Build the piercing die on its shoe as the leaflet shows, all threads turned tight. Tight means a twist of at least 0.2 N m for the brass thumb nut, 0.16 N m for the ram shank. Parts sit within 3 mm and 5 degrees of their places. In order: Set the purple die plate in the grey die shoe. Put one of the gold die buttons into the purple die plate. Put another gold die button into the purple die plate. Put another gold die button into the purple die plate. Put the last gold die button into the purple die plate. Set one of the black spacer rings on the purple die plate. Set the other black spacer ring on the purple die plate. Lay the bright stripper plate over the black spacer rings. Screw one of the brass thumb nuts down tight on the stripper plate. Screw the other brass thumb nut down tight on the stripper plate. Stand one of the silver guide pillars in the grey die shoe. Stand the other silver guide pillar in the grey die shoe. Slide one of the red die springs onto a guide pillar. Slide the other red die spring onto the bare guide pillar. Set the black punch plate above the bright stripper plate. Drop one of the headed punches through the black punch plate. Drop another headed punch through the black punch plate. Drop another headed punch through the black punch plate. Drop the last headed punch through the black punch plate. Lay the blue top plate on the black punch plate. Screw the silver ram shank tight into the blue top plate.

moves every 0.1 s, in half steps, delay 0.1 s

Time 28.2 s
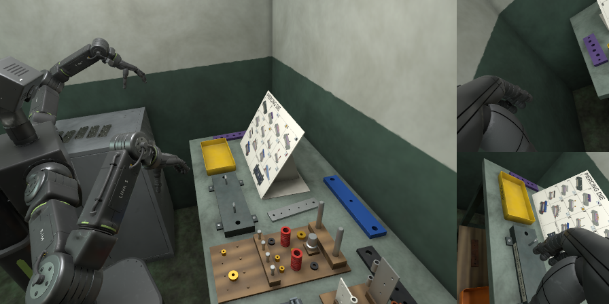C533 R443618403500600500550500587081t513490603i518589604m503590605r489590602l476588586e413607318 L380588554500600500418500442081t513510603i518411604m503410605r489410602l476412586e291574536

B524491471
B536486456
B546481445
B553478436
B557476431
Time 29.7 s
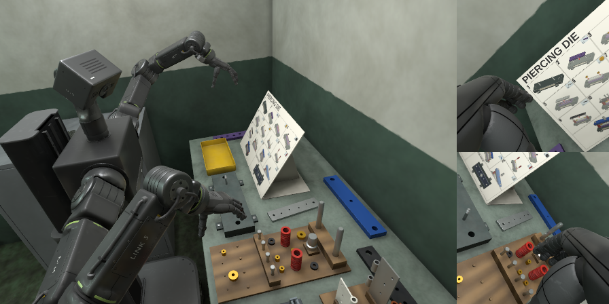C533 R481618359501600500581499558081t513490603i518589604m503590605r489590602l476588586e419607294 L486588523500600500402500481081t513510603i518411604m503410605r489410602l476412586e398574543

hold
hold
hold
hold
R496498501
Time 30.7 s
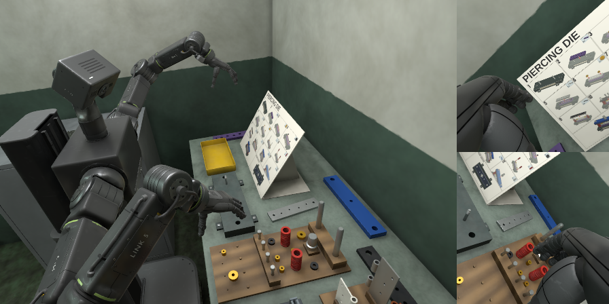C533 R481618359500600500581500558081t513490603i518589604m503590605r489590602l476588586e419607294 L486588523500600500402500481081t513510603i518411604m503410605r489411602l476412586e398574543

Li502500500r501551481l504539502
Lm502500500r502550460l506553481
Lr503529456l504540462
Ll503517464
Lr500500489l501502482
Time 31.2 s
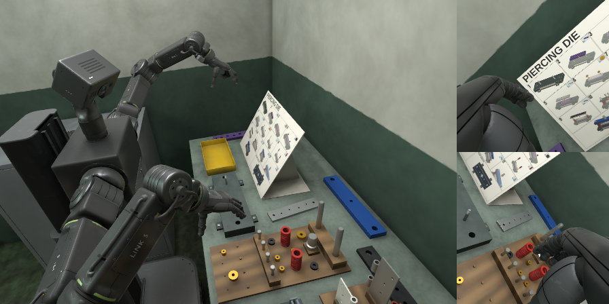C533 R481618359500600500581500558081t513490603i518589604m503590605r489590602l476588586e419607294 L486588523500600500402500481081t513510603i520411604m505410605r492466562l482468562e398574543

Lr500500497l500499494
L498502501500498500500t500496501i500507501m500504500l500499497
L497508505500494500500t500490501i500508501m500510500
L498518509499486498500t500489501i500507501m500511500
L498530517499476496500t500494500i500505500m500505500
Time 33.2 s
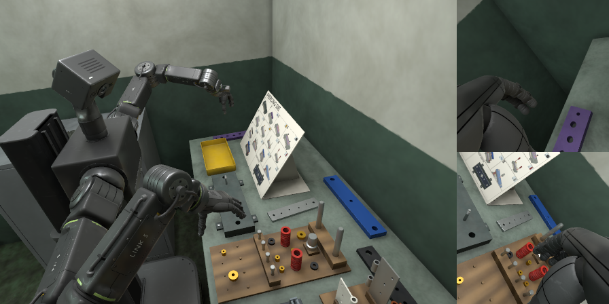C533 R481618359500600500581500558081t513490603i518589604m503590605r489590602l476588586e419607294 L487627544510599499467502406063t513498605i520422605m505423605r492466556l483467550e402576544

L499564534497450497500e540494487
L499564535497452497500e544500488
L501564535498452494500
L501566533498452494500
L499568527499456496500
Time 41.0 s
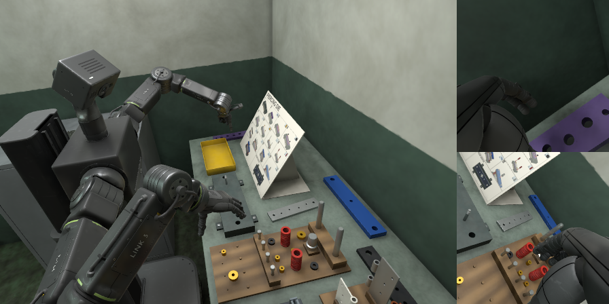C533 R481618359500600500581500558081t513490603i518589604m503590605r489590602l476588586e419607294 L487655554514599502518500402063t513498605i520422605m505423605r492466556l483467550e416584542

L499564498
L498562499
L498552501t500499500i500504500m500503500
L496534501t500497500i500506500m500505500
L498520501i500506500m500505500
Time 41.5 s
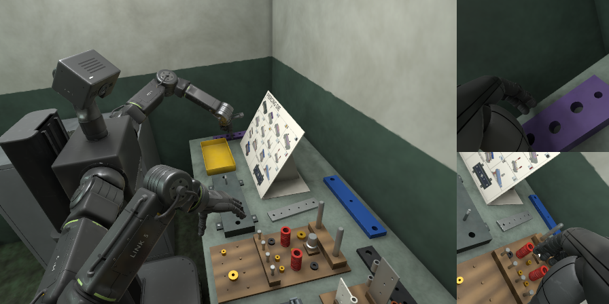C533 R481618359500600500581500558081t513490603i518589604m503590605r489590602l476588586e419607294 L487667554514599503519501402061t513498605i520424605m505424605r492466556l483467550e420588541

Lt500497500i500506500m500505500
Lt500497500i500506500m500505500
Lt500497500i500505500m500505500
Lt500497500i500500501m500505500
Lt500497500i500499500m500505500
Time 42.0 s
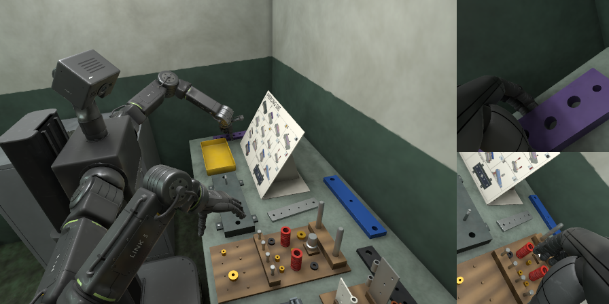C533 R481618359500600500581500558081t513490603i518589604m503590605r489590602l476588586e419607294 L487669554514599503519501402051t513493605i520430605m506430605r492466556l483467550e420588541

Lt500496500m500505500
Li500502500m500503500
Lt501484498i499509499m500509498r500500498l500500498
Lt502473495i499514499m499515497
Lt502469493i499515498m499516496r500500497l500500498
Lt502468492i499517497m499519495l500500498
Li499518497r500500498
Lr500500498l501500498
Lr500500498
hold
Lr500500498l500500498
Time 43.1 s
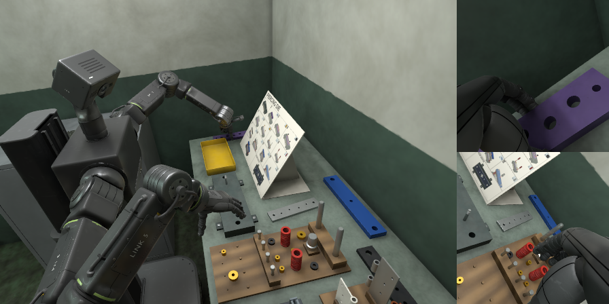C533 R481618359500600500581500558081t513490603i518589604m503590605r489590602l476588586e419607294 L487669554514599503519501402046t513490605i520431605m505431605r492466550l483467545e421588541

hold
L498498499
L498496499r500499498l500499499
L498484499500502500500
L496462495500504500500
L493432489500512500500
L488396478499524498500
L484372463500536500500r499499499l500499499e433460514
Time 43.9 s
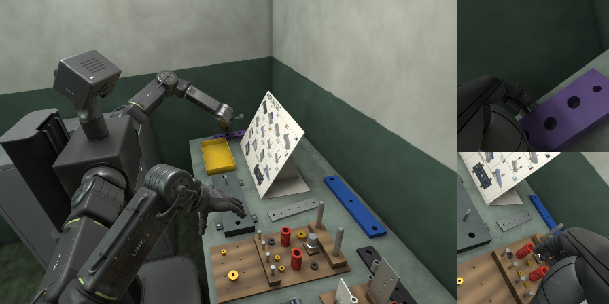C533 R482618360500600500581500558081t513490603i518589604m503590605r489590602l476588586e419607294 L487664553514599502516500401046t512490605i520432605m505432605r492466548l482466544e416586542

L483374445500544500500e434458510
L485394423500546500500e453462503
L493428398500548500500e478470496
L498456380500548500500e503470487
L503480367500548500500e524472481
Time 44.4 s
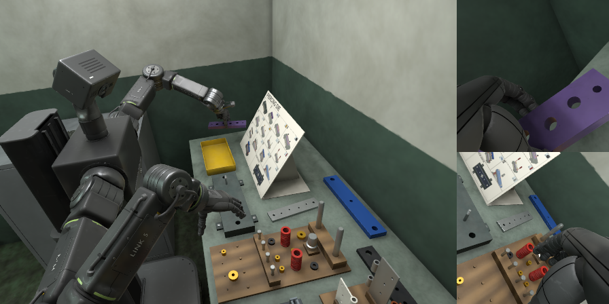C533 R481618359500600500581500558081t513490603i518589604m503590605r489590602l476588586e419607294 L484644542514599499488500401046t512491605i520432605m505432605r491465547l482465543e406580544

L505490360500546500500e537472475
L505496358500546500500e548472470
L504498356498546501500e555470464
L504498356498546501500e559470459
L504496356498546501500e564470453
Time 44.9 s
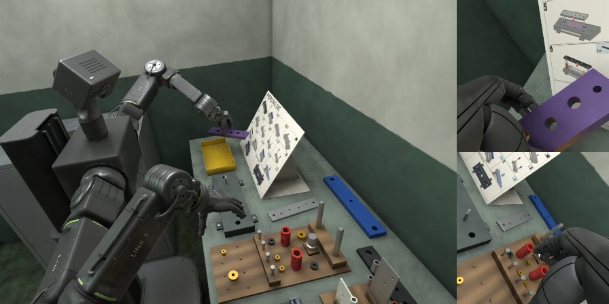C533 R482618359500600500581500558081t513490603i518589604m503590605r489590602l476588586e419607294 L486643511513599495454501411046t512491605i520432605m505432605r491465547l482465543e416572537

L505496358498546501500e566472447
L505494358498546501500e567474442
L505496358498548501500e568478438
L504496356498548501500t504467491i498516497m500517495r500499500e568482431
L504496356498548501500e567484428
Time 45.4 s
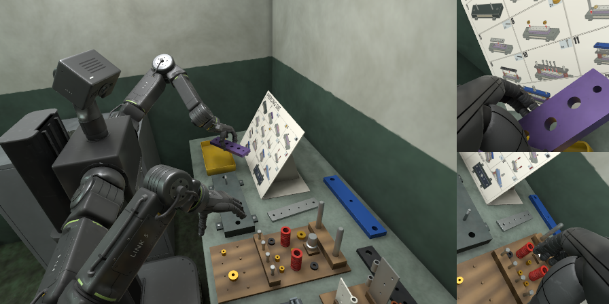C533 R482618359500600500581500558081t513490603i518589604m503590605r489590602l476588586e419607294 L487643482510599491428501431046t512491605i520432605m505432605r491465547l482465543e430567526

L504496356498546501500e566488424
L505496358498546501500e563492420
L506496357498546499500e559494420
L505496360496546499500e554500417
L505494366496544499500e547502421
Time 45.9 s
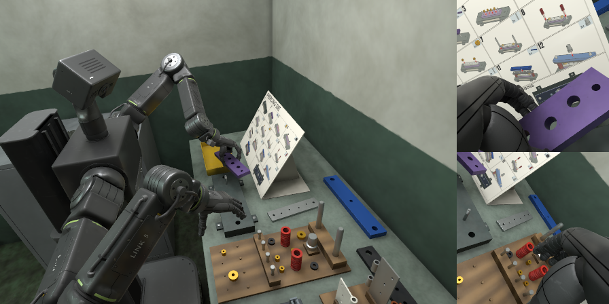C533 R482618359500600500581500558081t513490603i518589604m503590605r489590602l476588586e419607294 L489643452506599489409501458046t514491605i519432605m506432605r491464547l482465543e443565509

L503496383498538501500e541504429
L502494408498530501500e530506444
L500494440498520501500t501468491e520506461
L499494465498512499500e511504478
L498492484498506499500e504502491
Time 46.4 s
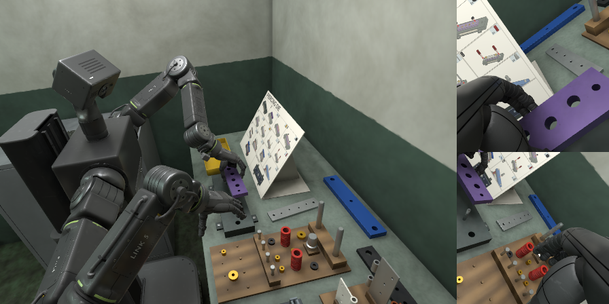C533 R482618359500600500581500558081t513490603i518589604m503590605r489590602l476588586e419607294 L489644432502599488402500480046t513491605i519432605m506432605r491464547l482465543e449566498

L498492492e503502495
Le499500498
L498494501
hold
hold
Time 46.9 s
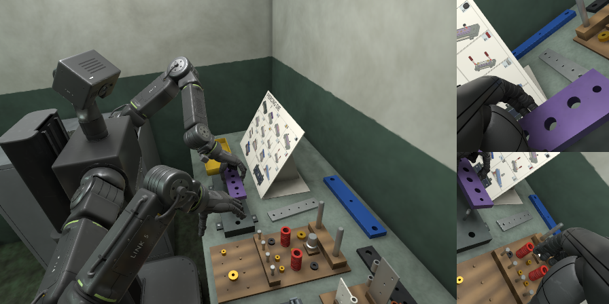C533 R482618359500600500581500558081t513490603i518589604m503590605r489590602l476588586e419607294 L490644430503599487402500482046t512491604i519432605m506432605r491464547l482465543e449566498

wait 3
L497492503
hold
hold
L488502501
L479512500
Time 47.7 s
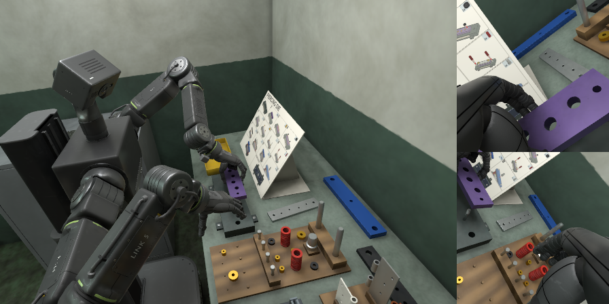C533 R482618359500600500581500558081t513490603i518589604m503590605r489590602l476588586e419607294 L489644431503599487402500481046t512491604i519432605m506432605r491464547l482465543e449566498

L473520499
L473520499
L480514501
L488508501
L494504502500498500500
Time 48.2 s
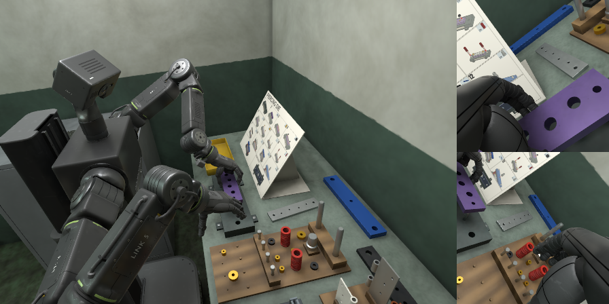C533 R482618359500600500581500558081t513490603i518589604m503590605r489590602l476588586e419607294 L485648430503599487402500481046t512491604i519432605m506432605r491464547l482465543e450568497

L496502501
L497502503
L497502503
L499500502
L501498502t504467492i500516497m499517495
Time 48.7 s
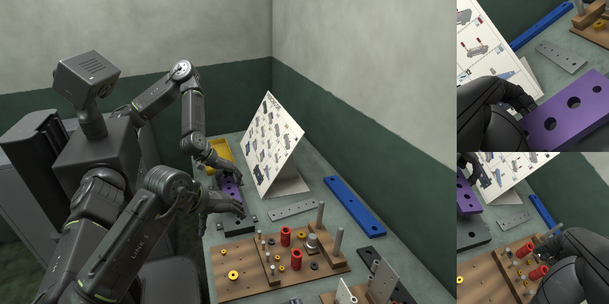C533 R482618359500600500581500558081t513490603i518589604m503590605r489590602l476588586e419607294 L485650430503599487402500481046t512491604i519432605m506432605r491464547l482465543e451569497

L497498503
L495496504
L494494502
L496492499
hold
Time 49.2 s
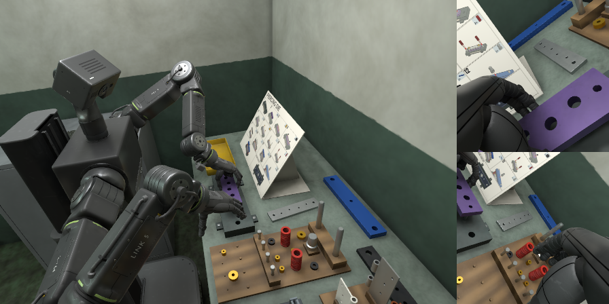C533 R482618359500600500581500558081t513490603i518589604m503590605r489590602l476588586e419607294 L485651430503599487402500481046t513491605i520432605m505432605r491464547l482465543e452569496

L498492501
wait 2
L497504503
L497514503
L499516502
hold
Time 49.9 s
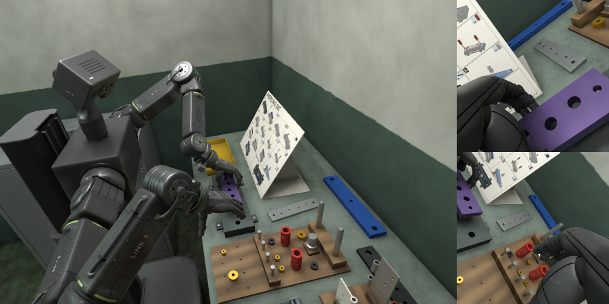C533 R481618359500600500581500558081t513490603i518589604m503590605r489590602l476588586e419607294 L485653430503599487402500481046t513491605i520432605m505432605r491464547l482465543e453571496

L499498504
L495494505
L493494504
L494496500
hold
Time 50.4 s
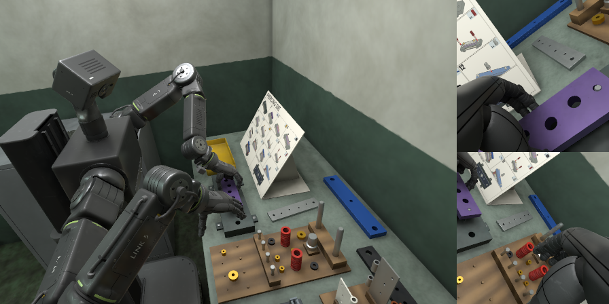C533 R482618359500600500581500558081t513490603i518589604m503590605r489590602l476588586e419607294 L485654430503599487402500481046t513491605i520432605m505432605r491464547l482465543e453572496

L498496499
L498504501
L498514501
L497524503e514536506
L497526503e515542510
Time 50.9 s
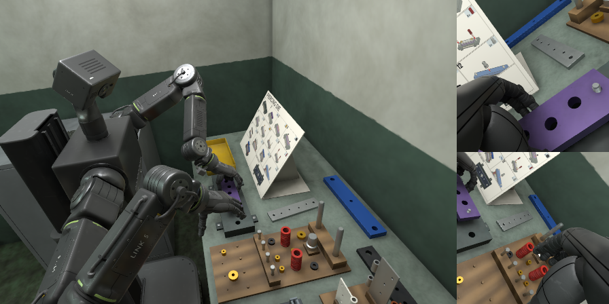C533 R481618359500600500581500558081t513490603i518589604m503590605r489590602l476588586e419607294 L485657430503599487402500481046t513491605i520432605m505432605r491464547l482465543e454574496

L497522503e513538509
L497520503t502475495i499512498m500513497e509524502
Lt500491499i500504499m500504499e504510499
Lt500501500i500499500m500499500
Lt500501500i500499500m500499500
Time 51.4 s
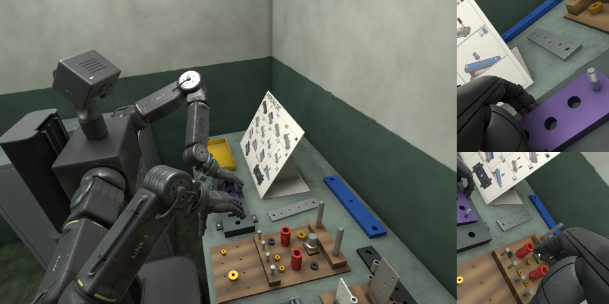C533 R481618359500600500581500558081t513490603i518589604m503590605r489590602l476588586e419607294 L485661430503599487402500481048t513492604i520431605m506431605r491464547l482465543e456579496

Lt500502500i500499500m500499500
Lt500502500i500498500m500498500
Lt500506499i500495500m500494500r500501501l500501501
Lt500508500i500490500m500488500r500501504
L498496501t500505500i500493500m499488500r500501503l500502504
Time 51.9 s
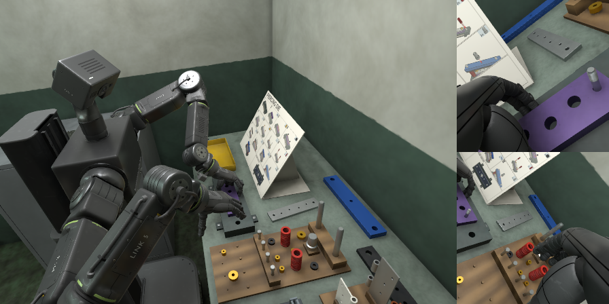C533 R481618359500600500581500558081t513490603i518589604m503590605r489590602l476588586e419607294 L485661430503599487402500481061t513498604i520425605m506425605r491465548l482465543e456579496

L498486501i500497500m499490499r500501505l500501503
L498478501t500499500m500497500r500501504l501501505
L499478502m500504500r500501504
Lm500506500r500500502l501500503
Lm500505500r500500502
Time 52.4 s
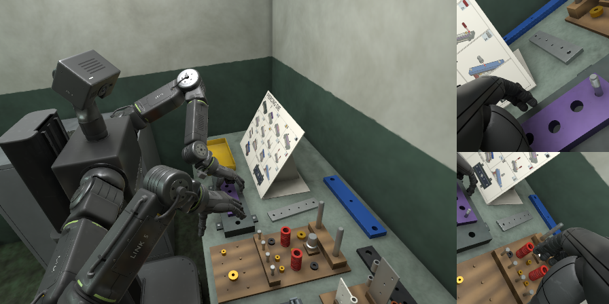C533 R481618359500600500581500558081t513490603i518589604m503590605r489590602l476588586e419607294 L485658430503599487402500480066t513500604i520422605m505420605r492466555l482467549e455577497

Lr500500501l500500501
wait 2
R506496490503502495500 L497490513
R515494479505506488500 L497478528
R531492460509510481500 L498458552502500499500
R541490447513514473500 L500442575502500501500
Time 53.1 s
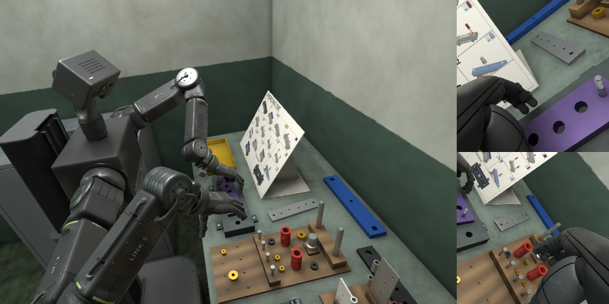C533 R483618357504600502582496557081t513490603i518589604m503590605r489590602l476588586e417609294 L485657433503599487402500481065t513500604i520422605m505422605r492466556l482467550e453575501

R551486436516518469500 L501426593504500501500
R555486429519520464500 L501418603504500501500e413452592
R557486426519520464500 L499414610504500501500e403456593
R557488426519520464500e467546507 L500412612504500501500
R556488431518520466500e475540507 L500412612507500502500
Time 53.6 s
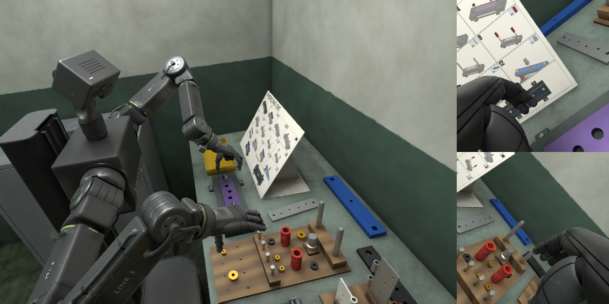C533 R494615345524596512585473546081t513490603i518589604m503590605r489590602l476588586e409616294 L486643450503599489402500481065t513500604i520422605m505422605r492466556l482467550e440568516

R550490439516518469500e479534506 L500412612
R539492452512514474500 L500412614507500502500
R526494466507510481500 L500412614
L500410614506500500500
R506496492 L502412613
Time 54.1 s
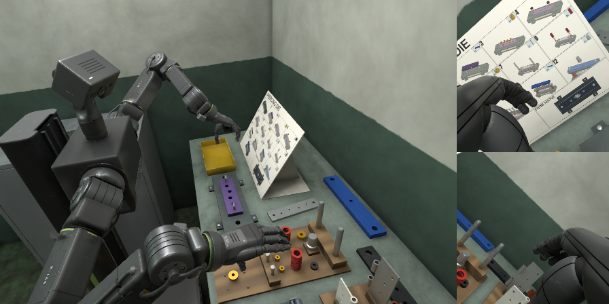C533 R505613333546587518581451532081t513490603i518589604m503590605r489590602l476588586e405622295 L486623475501600493402500481065t513500604i520422605m505422605r492466556l482467550e414567535

L500412614506500500500
L500412614507500502500e440516529
L500412612e450512520
L500412612507500502500e458508514
L502412612e468508511
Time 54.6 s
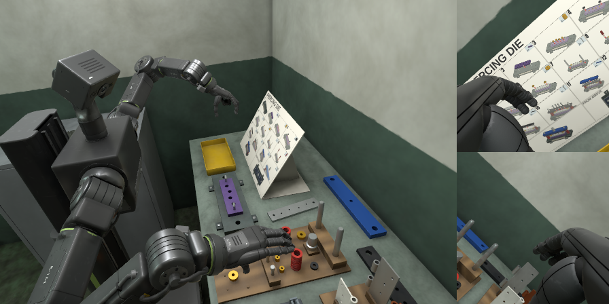C533 R506613332547587517581450531081t513490603i518589604m503590605r489590602l476588586e405622295 L487605499501600496402500481065t513500604i520422605m505422605r492466556l482467550e401571541

L501414610506500500500e477504506
L500424598e486498502
L499436581504500501500
L499454558504500501500
L500470537
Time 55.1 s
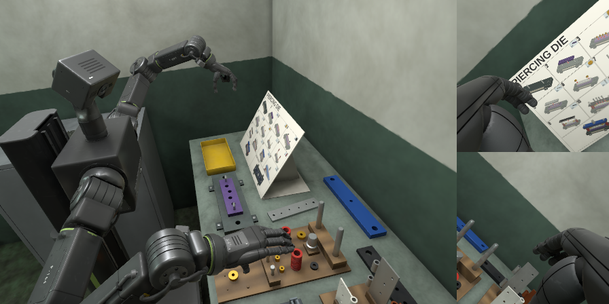C533 R505613332547587517581450531081t513490603i518589604m503590605r489590602l476588586e405622295 L487589519500600498402500482065t513500604i520422605m505422605r492466556l482467550e398571542

L499484519
hold
hold
hold
hold
hold
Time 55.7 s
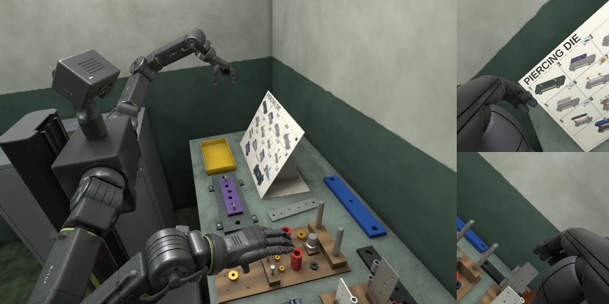C533 R505613332547587517581450531081t513490603i518589604m503590605r489590602l476588586e405622295 L487587522500600500402500482065t513500604i520422605m505422605r492466556l482467550e398571542

hold
L498500499
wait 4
Re512520505
Re519538509
Re531554516
Re536558519
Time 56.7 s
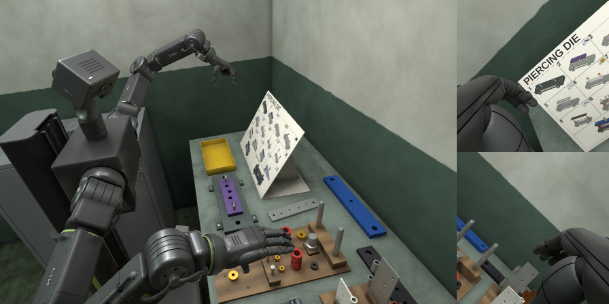C533 R505613332547587517581450531081t513490603i518589604m503590605r489590602l476588586e407627297 L487587522500600500402500482065t513500604i520422605m505422605r492466556l482467550e398571542

Re542562524
Re545564529
Re551564534
Re557564540
Re562562545
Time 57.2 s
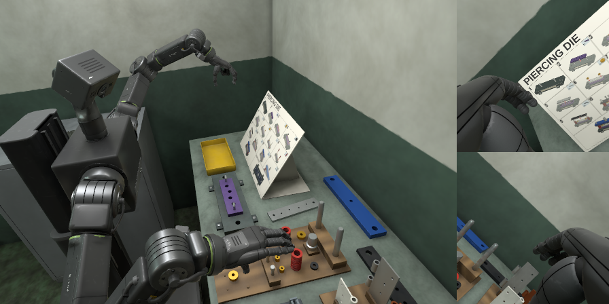C533 R505613332547587517581450531081t513490603i518589604m503590605r489590602l476588586e417640303 L487587522500600500402500482065t513500604i520422605m505422605r492466556l482467550e398571542

Re560554546
hold
hold
hold
R496498501
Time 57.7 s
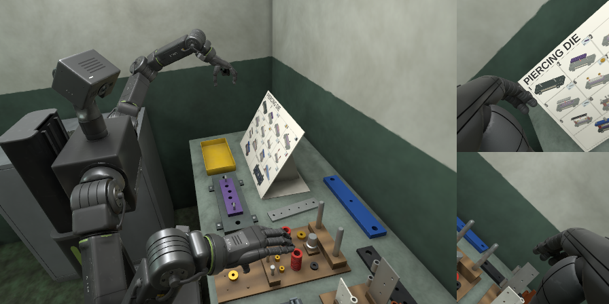C533 R506613332547587517581450531081t513490603i518589604m503590605r489590602l476588586e425647309 L487587522500600500402500482065t513500604i520422605m505422605r492466556l482467550e398571542

hold
hold
R505500517e498492492
R513500538e493476481
R524498566e486446462
R531498591502500499500e494424456
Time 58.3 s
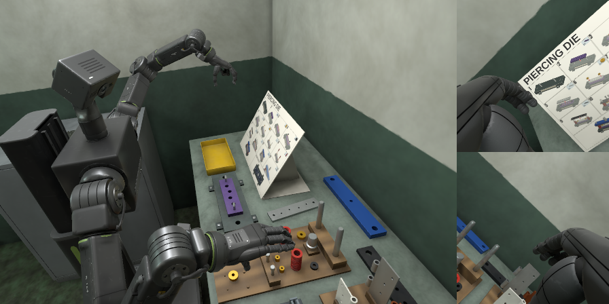C533 R507613336546587517581450531081t513490603i518589604m503590605r489590602l476588586e424643306 L487587522500600500402500482065t513500604i520422605m505422605r492466556l482467550e398571542

R538498610e514410459
R541498619e532398466
R540496616
R535498605e542376480
R528500579e542414493
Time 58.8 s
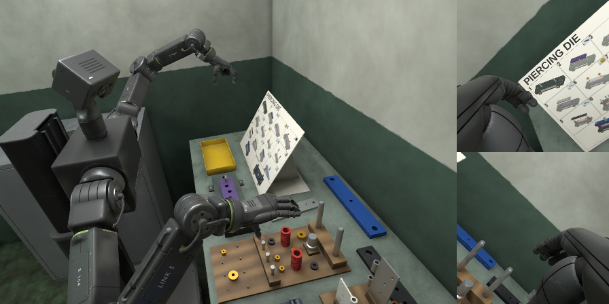C533 R515613358546587517581451531081t513490603i518589604m503590605r489590602l476588586e429621298 L487587522500600500402500482065t513500604i520422605m505422605r492466556l482467550e398571542

R520500557
R511498534
R505496519
hold
hold
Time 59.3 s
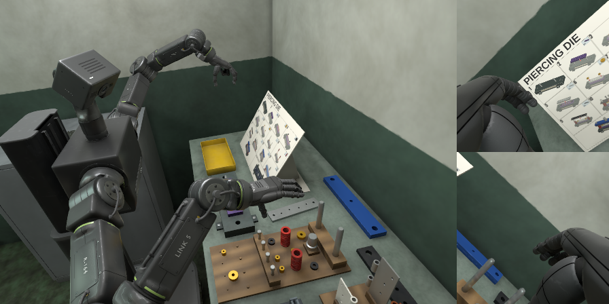C533 R519613368546587518581450530081t513490603i518589604m503590605r489590602l476588586e435618300 L487587522500600500402500482065t513500604i520422605m505422605r492466556l482467550e398571542

hold
hold
Re503512503
Re515546517
Re530578535
Re541602553
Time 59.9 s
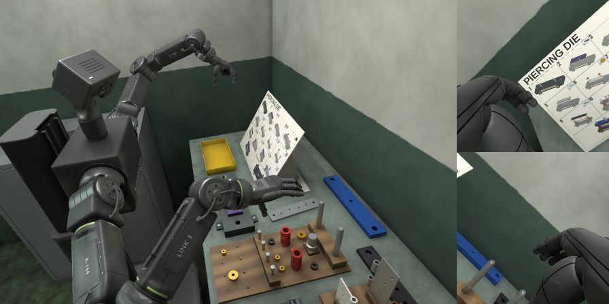C533 R519613368547587518581450530081t513490603i518589604m503590605r489590602l476588586e437623302 L487587522500600500402500482065t513500604i520422605m505422605r492466556l482467550e398571542

Re545610566
Re549606580
Re545592581
Re533562561
hold
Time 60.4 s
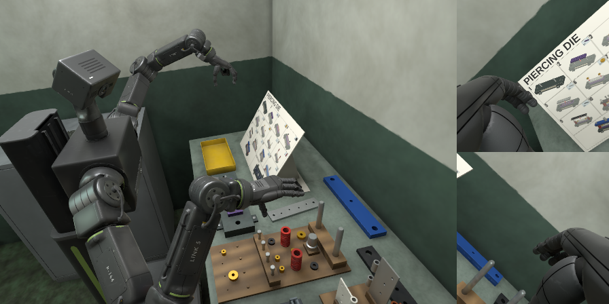C533 R519613368547586518581450530081t513490603i518589604m503590605r489590602l476588586e446643317 L487587522500600500402500482065t513500604i520422605m505422605r492466556l482467550e398571542

hold
hold
hold
R491500513e498490492
R482500532e497478482
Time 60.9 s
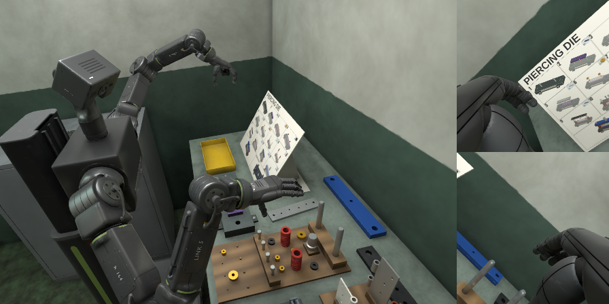C533 R519613368547587518581450530081t513490603i518589604m503590605r489590602l476588586e447644318 L487587522500600500402500482065t513500604i520422605m505422605r492466556l482467550e398571542

R468498557e501464475
R457498576e513452478
R448498591e524444483
R445500600e533426485
R446500598e538408486
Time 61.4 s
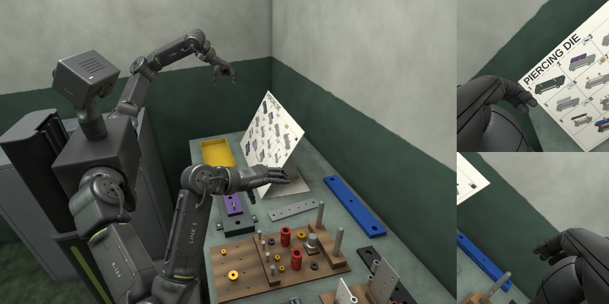C533 R511613384547587517581450530081t513490603i518589604m503590605r489590602l476588586e450634314 L487587522500600500402500482065t513500604i520422605m505422605r492466556l482467550e398571542

R452500588e539394489
R461500569500500500500e533402491
R471500547e524422498
R482500526e512450497
Re503474497
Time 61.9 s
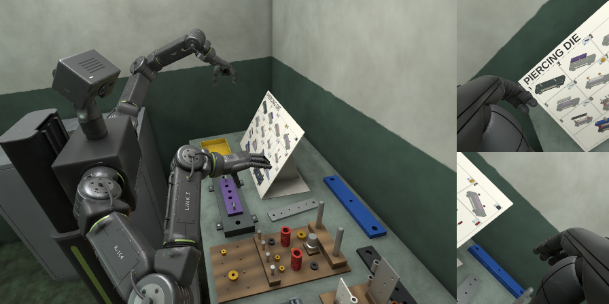C533 R504613397547586517581450530081t513490603i518589604m503590605r489590602l476588586e456616313 L487587523500600500402500482065t513500604i520422605m505422605r492466556l482467550e398571542

hold
hold
hold
R493498506498498507500e507476502
R487498512495498514500e509442502
R480496518490500525500e514400505 Le502500499
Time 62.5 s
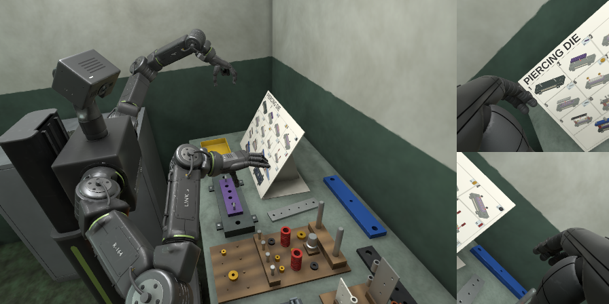C533 R503613398546587517581451531081t513490603i518589604m503590605r489590602l476588586e457614312 L487587522500600500402500482065t513500604i520422605m505422605r492466556l482467550e398571542

R472496520487500535500e511378511
R468496521483502542500e515376523
R467494524484502546500e513384534
R468494525484500546500e513398540
R467494524484500542500e511414541
